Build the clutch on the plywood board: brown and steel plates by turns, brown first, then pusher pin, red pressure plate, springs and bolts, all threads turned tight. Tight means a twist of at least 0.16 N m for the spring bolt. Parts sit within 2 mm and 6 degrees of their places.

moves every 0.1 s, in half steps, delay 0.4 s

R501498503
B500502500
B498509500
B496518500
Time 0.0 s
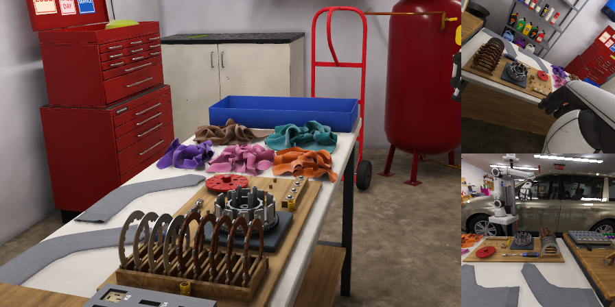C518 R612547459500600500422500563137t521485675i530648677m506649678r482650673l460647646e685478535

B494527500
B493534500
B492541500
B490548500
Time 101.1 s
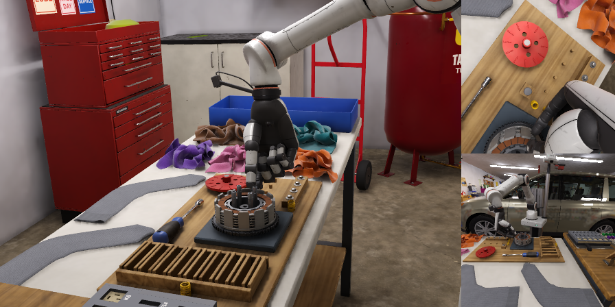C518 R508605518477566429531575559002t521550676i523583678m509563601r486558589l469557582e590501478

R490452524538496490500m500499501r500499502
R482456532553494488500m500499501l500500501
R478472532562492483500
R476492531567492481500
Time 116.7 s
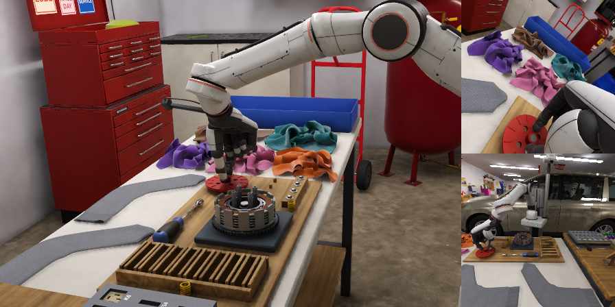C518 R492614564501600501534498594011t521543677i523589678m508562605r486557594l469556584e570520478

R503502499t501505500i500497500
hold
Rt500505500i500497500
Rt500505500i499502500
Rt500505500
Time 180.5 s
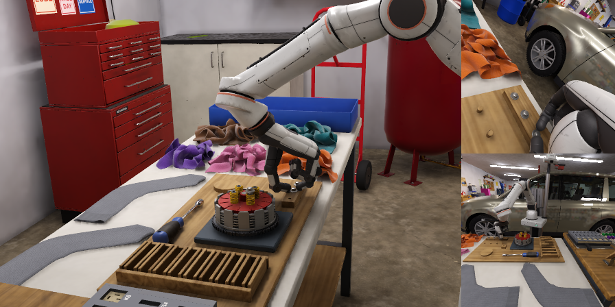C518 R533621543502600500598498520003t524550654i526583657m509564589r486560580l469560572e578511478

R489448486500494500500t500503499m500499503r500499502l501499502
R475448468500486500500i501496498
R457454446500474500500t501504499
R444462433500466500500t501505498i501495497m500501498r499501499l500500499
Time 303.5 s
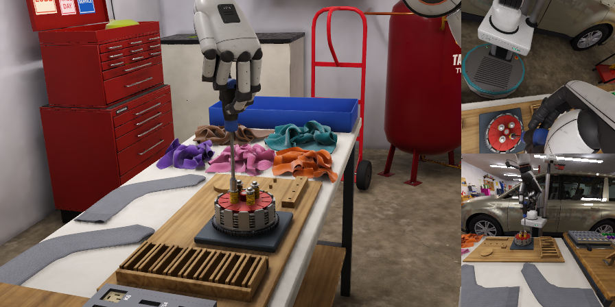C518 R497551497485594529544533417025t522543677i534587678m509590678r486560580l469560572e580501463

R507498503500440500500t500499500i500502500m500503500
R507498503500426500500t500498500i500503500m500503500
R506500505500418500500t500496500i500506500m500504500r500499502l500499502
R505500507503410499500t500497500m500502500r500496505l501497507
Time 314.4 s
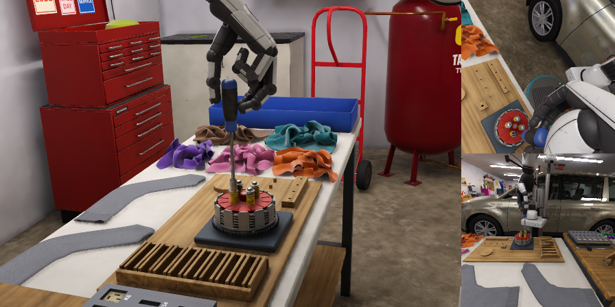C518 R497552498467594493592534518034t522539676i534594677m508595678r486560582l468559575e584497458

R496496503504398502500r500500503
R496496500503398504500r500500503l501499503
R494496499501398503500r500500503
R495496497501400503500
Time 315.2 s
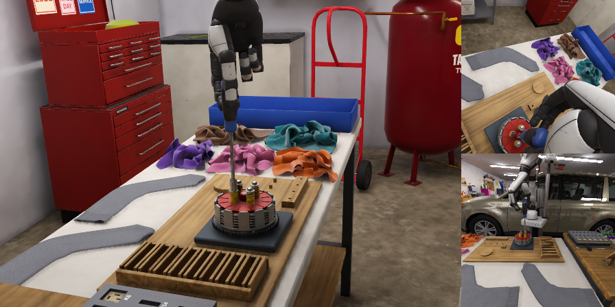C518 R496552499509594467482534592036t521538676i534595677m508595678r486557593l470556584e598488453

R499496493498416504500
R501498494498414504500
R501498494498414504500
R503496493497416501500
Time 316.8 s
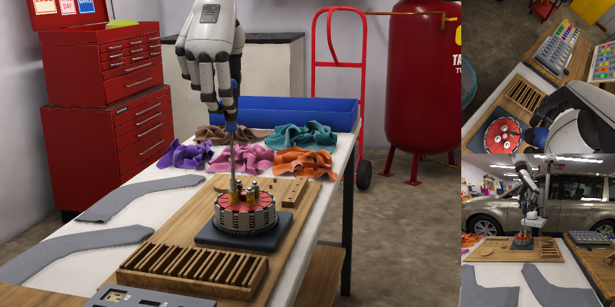C518 R496552498505594534481534408036t521538676i534595677m508595678r486557594l470556585e586497463

R504500497
hold
hold
hold
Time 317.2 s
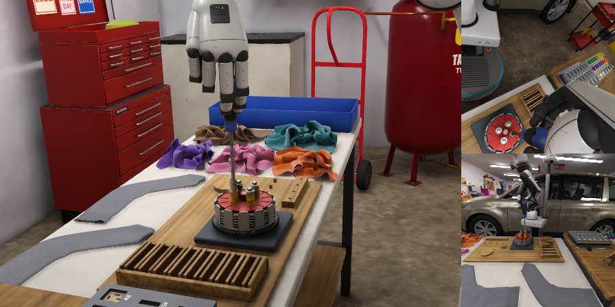C518 R496551498495594534511534407036t521538676i534595677m508595678r486557594l470556585e583499464

hold
hold
hold
Ri500501500
R505500498t500504500i500497500m500495500
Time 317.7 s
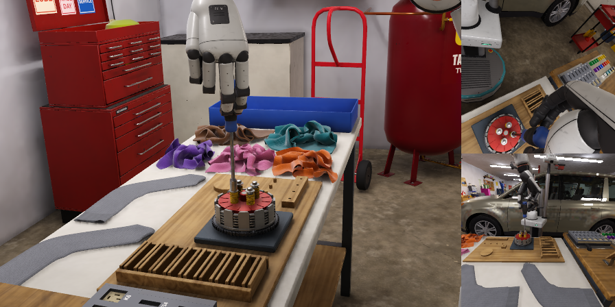C518 R496552498496594534512534407036t521538676i534595677m508595678r486557594l470556585e582500464

hold
R504498500499502502500t500504500m500495500
R504496500499504502500t500499500i500497501m501500500
R503496499499522502500i500497501
R501498498499544502500t500501500i500501500m500499499
R499498502500562500500t501509498i499498498m500495498r500500499l500500499
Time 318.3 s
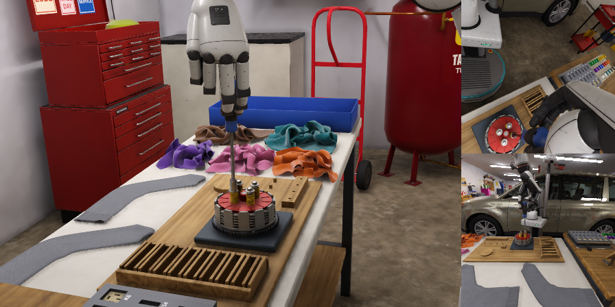C518 R497552497496594533512534407031t521540677i534592678m508592678r486557594l470556585e583499463

R496498503500576500500t501516496i499495498m499492497r500500496l500500496
R496498505499582502500t502520495i499492498m499490497l501500496
R497496505500584504500r500500496l501501496
R499496506501586503500t501518495r500500496l501501496
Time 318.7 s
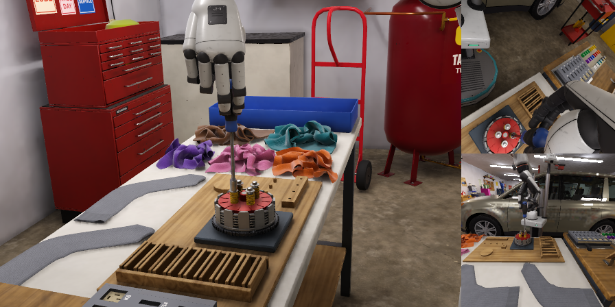C518 R497552497501594533495533406031t521539677i534591678m509592678r486557594l470556585e585498463

R499498506501586503500t501517495m500489496r500500496
R498498508503584504500r500501496l500501497
R501498507504586502500r500501496l500501497
R501498507504586502500
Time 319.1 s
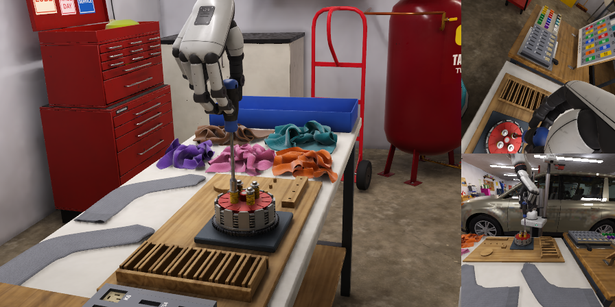C518 R496552497521594526442534426027t522543676i534591678m508591678r486557589l470556580e590494462

R503498508504584502500r499501496l500501497
R504498506502584501500
R504498506503584499500
R505498507503586499500r500502499l500501499
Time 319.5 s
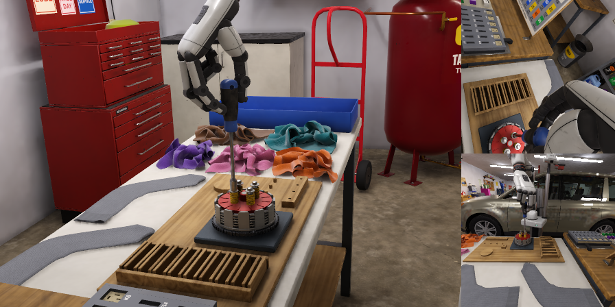C518 R496552498533594507409534477027t522542676i534591678m509591678r486558584l470557576e596490459

R508498506503588499500
R509498504501590498500
R509498504501594498500r499502499
R509498504501598498500
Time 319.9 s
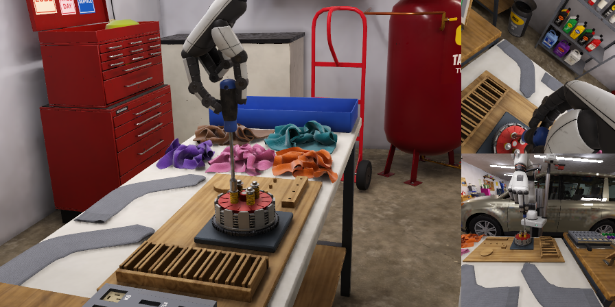C518 R496552498529594484417533545027t522543676i534591678m509591678r486558580l469559573e602486454

R513498502499600497500
R512498499500602496500
R512498499500602496500
R511498496499604497500
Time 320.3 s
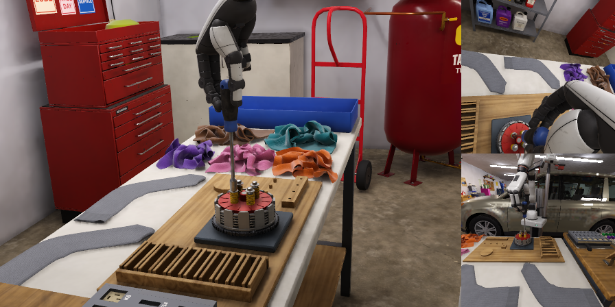C518 R496552498511595469466533588027t522543676i534591678m509591678r486561580l469559572e601486452

R510498494497604496500
R508498493496604498500
R508498493496602498500
R508498493496602498500
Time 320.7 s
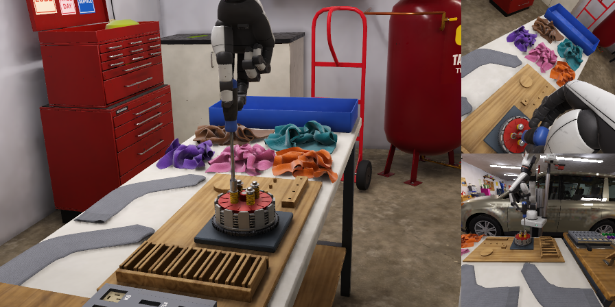C518 R497552499486595471537532587027t521543676i534591678m509592678r485561579l469560572e595489453

R504500491496604498500
R503500490497602501500
R502498492497600501500
R501498494497594501500
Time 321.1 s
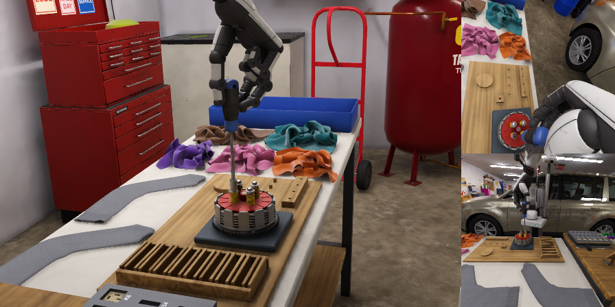C518 R497552498469594489588533534027t522543676i534591678m509592678r485561579l469560572e586495456

R498500495496588503500
R498498495498582504500
R499498497499568502500
R498498499498556504500
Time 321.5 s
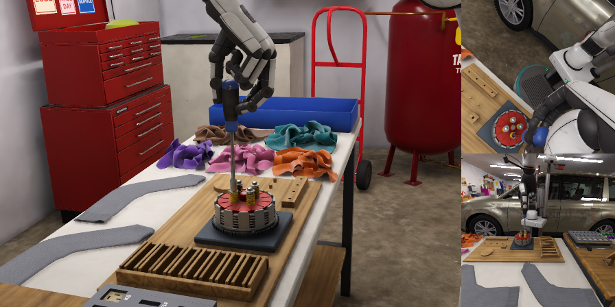C518 R497552498470594514587533464027t521543676i534591678m509591678r485561579l469560572e580501460

R500498500498534504500
R502498501498512504500
hold
Rt500516496i498492498
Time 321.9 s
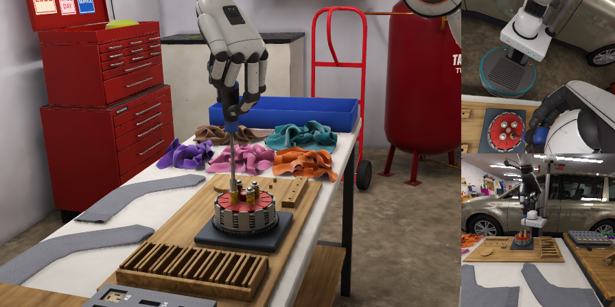C518 R497552497483594528553533422027t521543676i534591678m509591678r485561579l469560572e580502463

hold
hold
hold
R501496503
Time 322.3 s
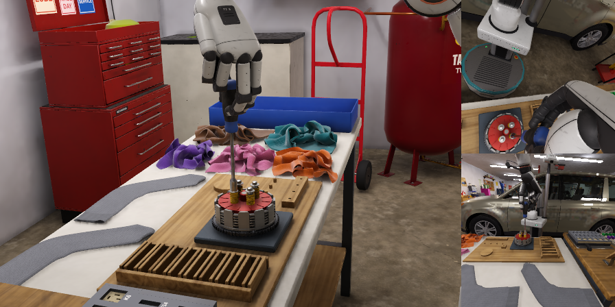C518 R497552497485594529544533416027t521543676i534591678m509591678r485561579l469560572e580501463

hold
hold
R504498502502500501500
hold
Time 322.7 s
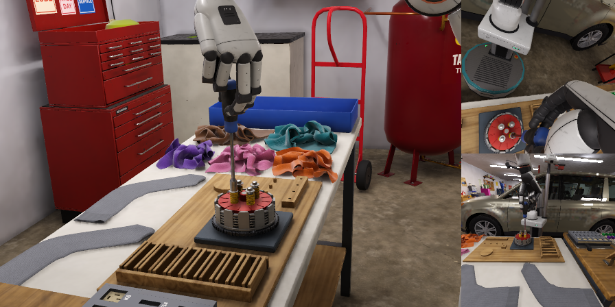C518 R497552497484594529544533417027t521543676i533590678m509591678r485561579l469560572e581501463

Rt501510498i499495499m500493498
Rt500502500i500499500m500499500
R503498504502492501500t500499500i500501500m500501500
R505498504502470501500t500499500i500502500m500502500
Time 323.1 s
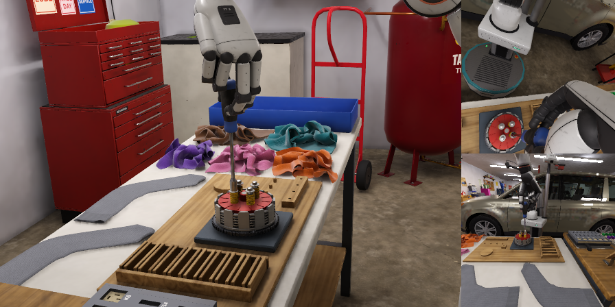C518 R497552497484594529544533417027t521542676i533590678m509591678r485561579l469560572e580501463

R505498503500448500500t500499500i500502500m500503500
R505498503500432500500t500498500i500503500m500503500
R507498503501424498500
R507500503501416498500
R505500507501406498500r500500504l500500503
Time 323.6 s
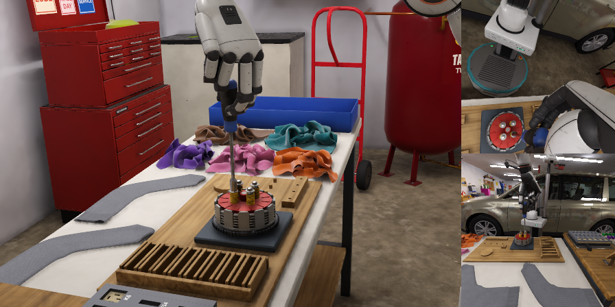C518 R497552498481594528552534422031t521540677i534592678m509592678r485561579l469560572e580501463

R505500507503398499500r500499506l501497507
R504498506503394499500r500498505l501498505
R501498507503392499500r501496506l502496505
R498498508503392499500r500497505l501498504
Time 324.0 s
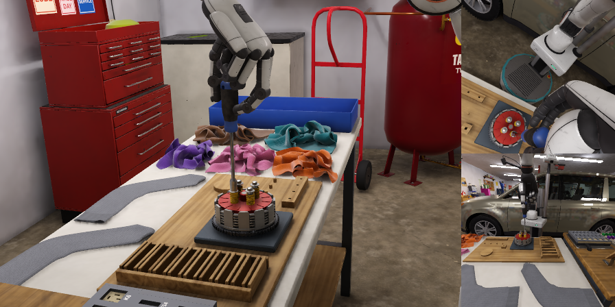C518 R497552498469594513586534462036t521538677i534595678m509595678r485561579l469560572e581500460

R499498506503392499500r500499507l501498504
R498496504502394501500r500500503
R496496503502394501500r500500503l500500502
R495496502502394501500l500501502
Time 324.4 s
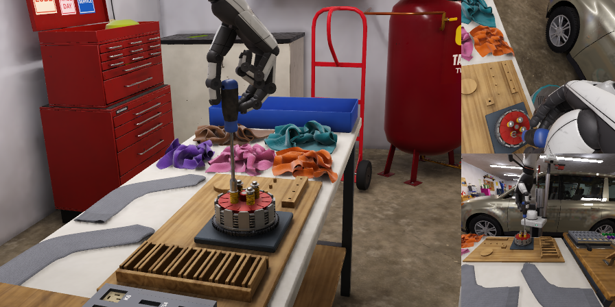C518 R497552499471594484583533545036t521538677i534595678m509595678r486557588l470555580e588493455

R496498500501392503500
R496496498500392504500
R496496498502406505500
R496496498502428505500
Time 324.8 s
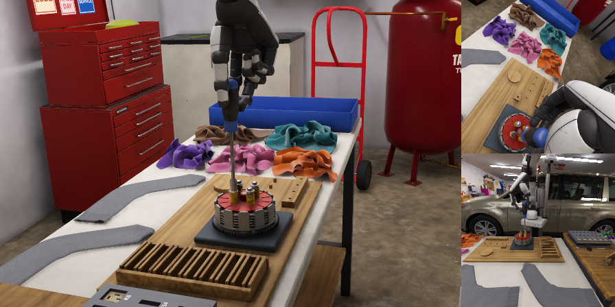C518 R497552499493594467524533591036t521538677i534595678m509595678r486557593l470555583e596489453

R499498497501456503500
R503496499501482503500
hold
hold
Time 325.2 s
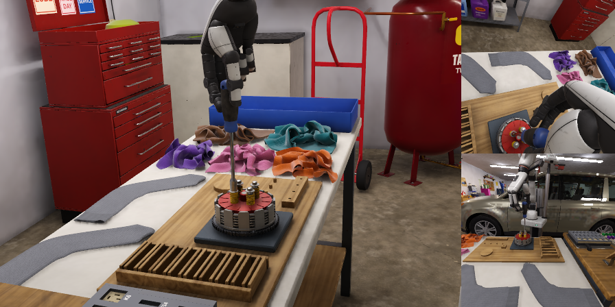C518 R496552499516594470461534585036t521538677i534595678m509595678r486557594l469555585e600487453

hold
hold
hold
R503498499
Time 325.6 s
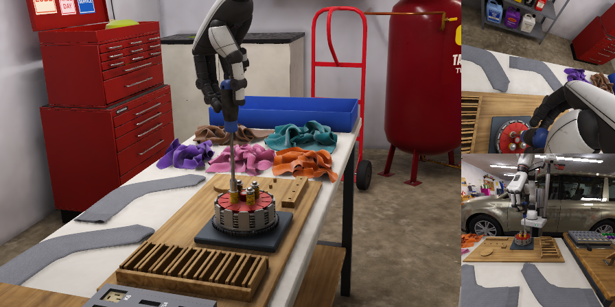C518 R496552498521594474444533576036t521538677i534595678m509595678r486557594l469555585e601486453

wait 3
Rt501506500i500496500m500494500
hold
Rt500506500i500496500m500494500
R504498500499502502500t500506498i500498499m500497498
R504498500499518502500t501517495i499493498m500492496r500501497l501501497
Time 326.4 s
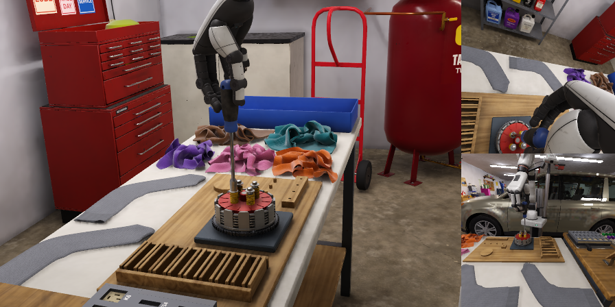C518 R496552498520594474444533576033t521539677i534594678m509594678r486557594l469555585e601486453

R505498503500538500500t503528491i498488496m500488494r500500496l501501496
R508498502500560500500t503529490i498486496m500485494r500500496
R511498501498578499500m499484494r500500496l501501496
R512498499498586499500r500500496
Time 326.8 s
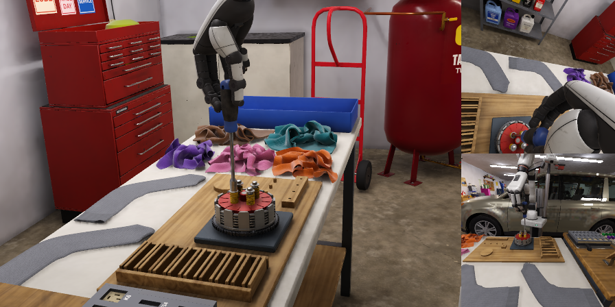C518 R496552498519595474445533577029t521542677i534592678m509591678r486557593l469555584e602486453

R510498498498588499500r500501496l501501497
R508498497498586499500r500501496l500501497
R509498495497586496500
R508498493496588498500t502527491r500501496l500501497
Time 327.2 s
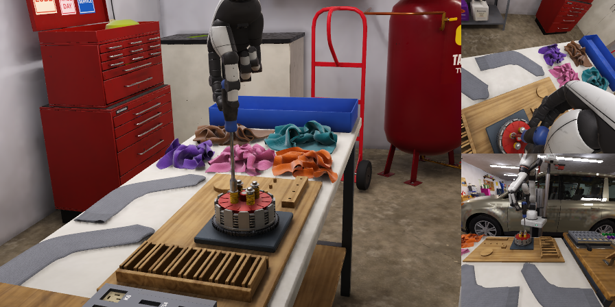C518 R497552499503595468489532594026t522544676i534591678m508591678r486557588l470557579e601486452

R508498493496588498500
R508498493496586498500r499501497l500501497
R505498494496584500500
R503498493496574500500m500484493r499502498
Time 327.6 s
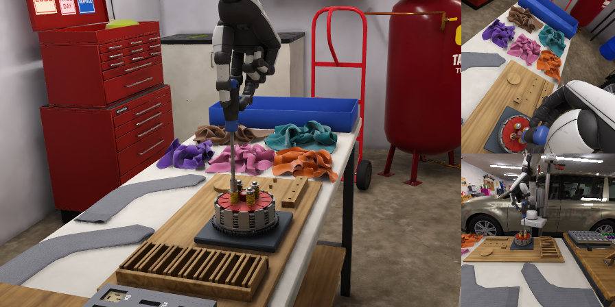C518 R497552499482595473550532581026t522544676i534591678m508591678r486558584l470558576e595489453

R503498495496564500500
R503498495497560501500
R503498495496558503500
R501498494496560503500t507527491m499482493r500501500
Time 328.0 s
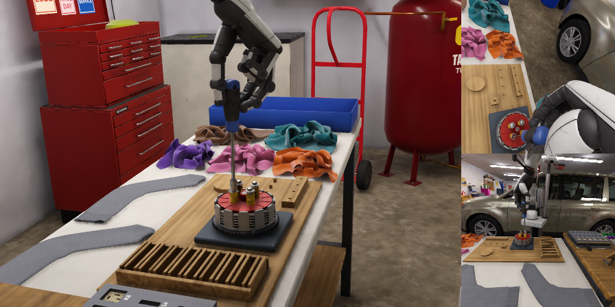C518 R498552498469595492590532529026t520544676i534591678m508592678r486559580l469559572e586495456

R500498496496560503500
R500498496498558504500t511527491
R500498496498556504500
R499498497498536504500t515528491
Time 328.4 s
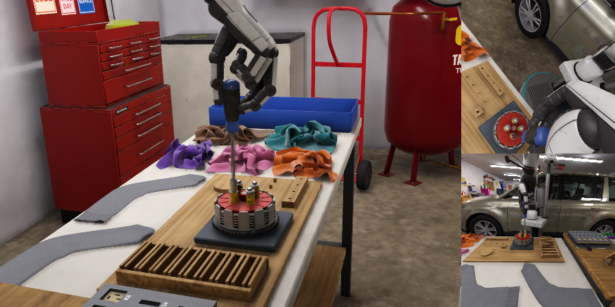C518 R498552498468595504594532491026t516544676i534590677m509593678r485560579l469559572e583498458

hold
Rt516527491i496488496m500485494
hold
Rt513521494i497490497m500489496
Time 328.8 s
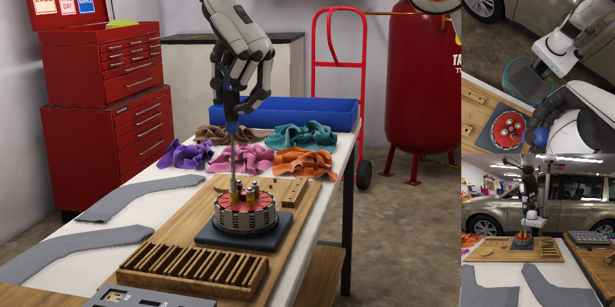C518 R497552497472594517583533454023t514545675i535589677m508590677r486561580l469559572e580500460

Rt504507499i499497499m500496499
R499496502t500499500i500501500m500501500
R498496504496504503500t500499500i500501500
R498496504496500503500t501498500i500502500m500502500
R503496504498480504500t501498500i500502500m500503500
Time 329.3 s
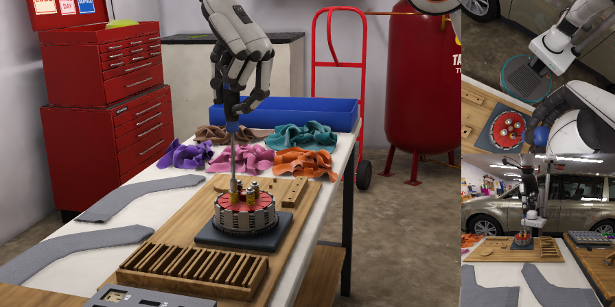C518 R497552498472594517582533453023t514545675i535590677m508590678r486561580l469559572e580501461

R505496504501458503500t501497500i500503500m500504500
R504496506501432503500m500502500
R503498508502410501500t502498500i500501500r500499502l500499502
R503496508502402501500t504499500i499500500r500498506
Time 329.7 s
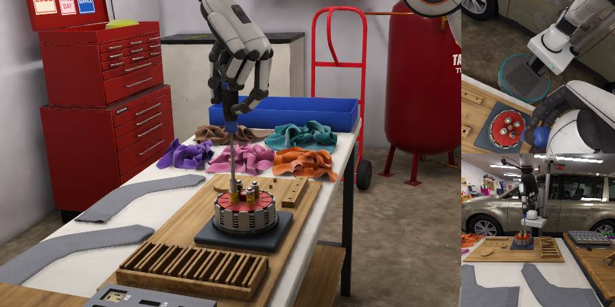C518 R497552498471594515583533454028t513542675i535592677m508592678r486561580l469559572e580501461

R503498508502400501500t505499501r500499505l501496504
R501498507503402499500t504499501m501501500r500499505l502496505
R500498504504402500500t503499500i499501500r500501505l501498508
R497496505504400502500t502499500r500501505
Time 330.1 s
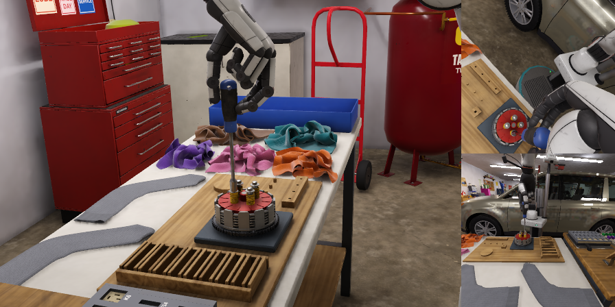C518 R496552498466594497594534506034t514539675i535594678m508594678r486560581l469559573e584497458

R498496504504402502500t502499500r500500503l500501504
R496496503504402502500r500499502l501500502
R496496500503402504500r500499502l501500502
R496496500501402503500r500499502
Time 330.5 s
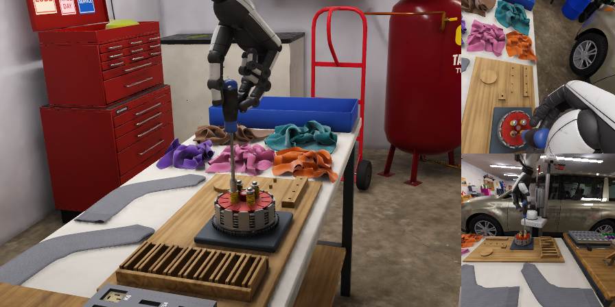C518 R497552498478594474563534570036t519538676i534595678m509595678r486559589l470555581e592491454

R496496498501402503500
R496496498502404505500r500499501
R497496496502408505500r500499501
R498496495500410504500
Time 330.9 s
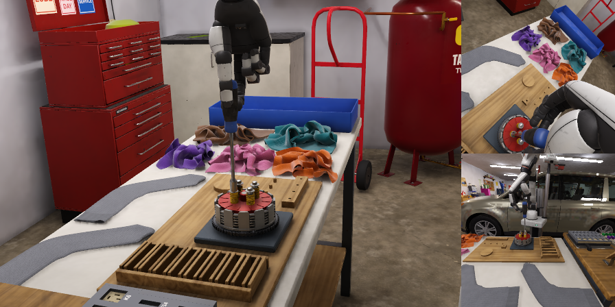C518 R496552498499594466506534594037t521538676i534595678m509595678r486559592l470555584e597488453

R500498496498412504500
R500498496498416504500
R500496496499420502500
R503496495499424502500
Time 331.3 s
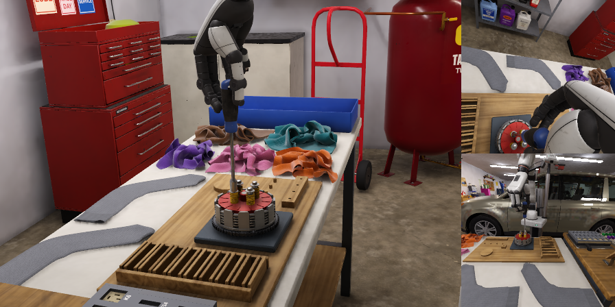C518 R496552498525594477435534568037t521538676i534595678m509595678r486558593l470555585e601486454

R503498495499434502500
R504498497499452502500
R503498499497476501500
hold
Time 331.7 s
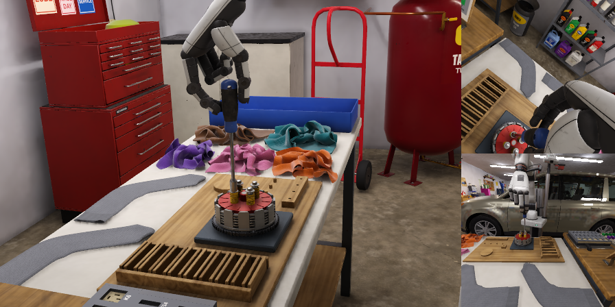C518 R496552498533594494408534522037t521538676i534595678m509595678r486557594l470555585e600487456

hold
hold
Rt500503500i500498500m500497500
Rt500504500i500497500m500495500
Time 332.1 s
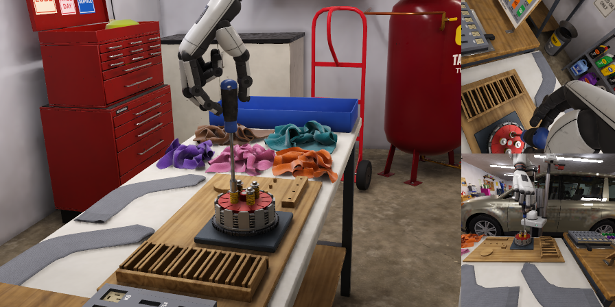C518 R496552498533594506407533486037t521538676i534595678m509595678r486557594l470555585e598489458

Ri500497500
Rt500499500i500497500m500499500
Ri500497500m500501500
Ri500496500
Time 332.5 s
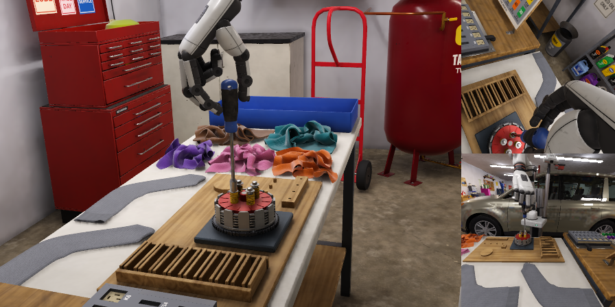C518 R496552498533594505407533487036t521538676i534595678m509595678r486557594l470555585e598489458

Rt500501500i500501500m500499500
Rt501507499i499499500m500496499r500500498l500500498
Rt501510498i499498499m500495498r500500496l501500496
Rt501508498r500500496
